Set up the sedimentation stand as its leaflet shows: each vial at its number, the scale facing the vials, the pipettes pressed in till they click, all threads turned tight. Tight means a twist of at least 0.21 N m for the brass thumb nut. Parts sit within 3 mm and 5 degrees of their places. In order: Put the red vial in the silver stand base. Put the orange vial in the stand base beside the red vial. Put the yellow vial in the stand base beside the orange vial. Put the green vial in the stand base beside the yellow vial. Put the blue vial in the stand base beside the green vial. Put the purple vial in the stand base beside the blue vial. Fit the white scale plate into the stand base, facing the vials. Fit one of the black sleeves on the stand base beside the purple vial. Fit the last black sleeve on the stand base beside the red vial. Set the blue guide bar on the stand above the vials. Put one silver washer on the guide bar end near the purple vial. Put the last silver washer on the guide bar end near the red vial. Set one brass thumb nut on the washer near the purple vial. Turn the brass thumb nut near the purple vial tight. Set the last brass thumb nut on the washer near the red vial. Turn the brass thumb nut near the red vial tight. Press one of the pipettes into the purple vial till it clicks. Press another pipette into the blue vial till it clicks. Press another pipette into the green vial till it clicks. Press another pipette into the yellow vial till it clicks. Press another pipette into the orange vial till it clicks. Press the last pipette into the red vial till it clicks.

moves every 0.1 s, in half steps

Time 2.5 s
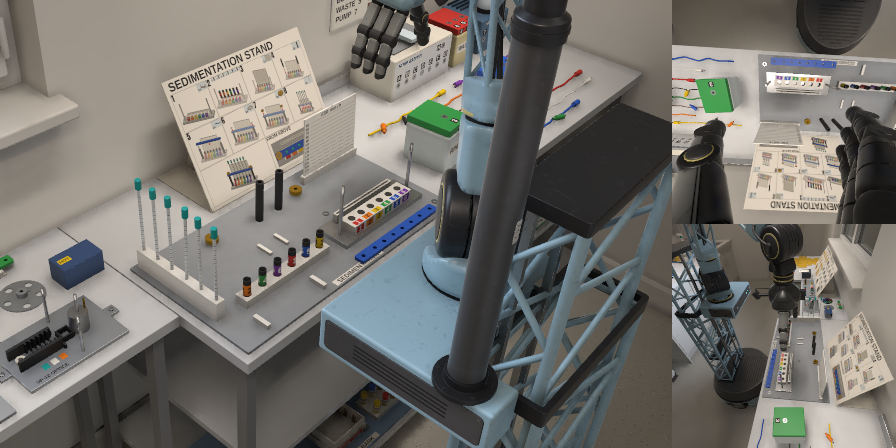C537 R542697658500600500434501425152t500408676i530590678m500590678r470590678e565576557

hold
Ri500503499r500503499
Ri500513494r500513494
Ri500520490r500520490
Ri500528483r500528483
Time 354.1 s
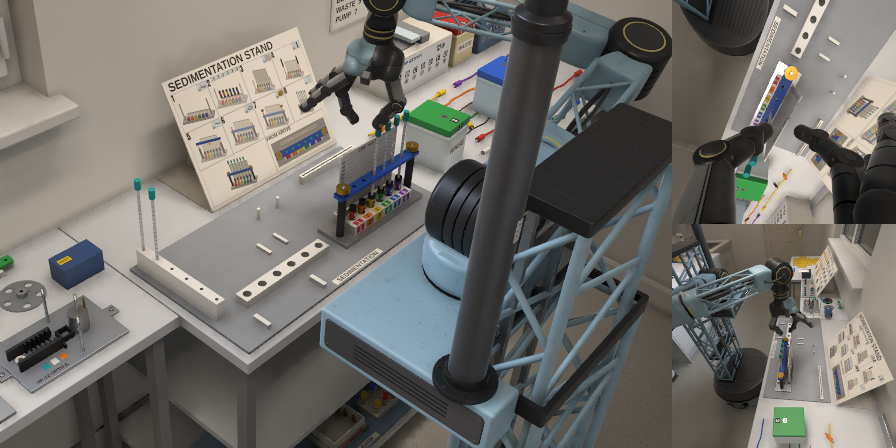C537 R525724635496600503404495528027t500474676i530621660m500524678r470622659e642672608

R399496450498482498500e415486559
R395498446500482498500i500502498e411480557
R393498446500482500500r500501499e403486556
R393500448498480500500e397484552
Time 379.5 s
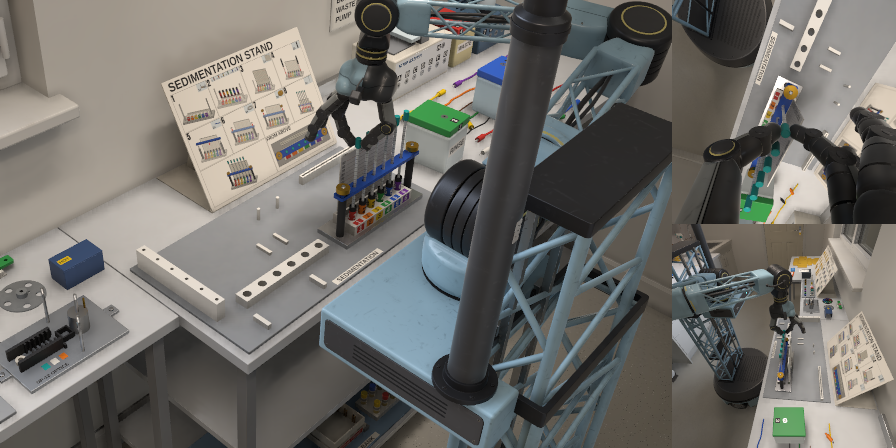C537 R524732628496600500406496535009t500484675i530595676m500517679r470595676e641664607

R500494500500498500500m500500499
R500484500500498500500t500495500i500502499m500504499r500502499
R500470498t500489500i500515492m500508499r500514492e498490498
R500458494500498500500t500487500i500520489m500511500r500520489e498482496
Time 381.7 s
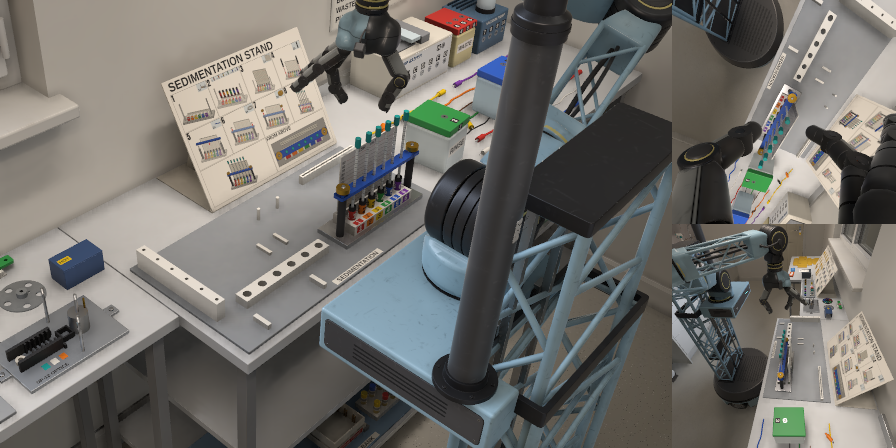C537 R524703618500600500404500529059t500458675i530624657m500540678r470625657e638647603

done
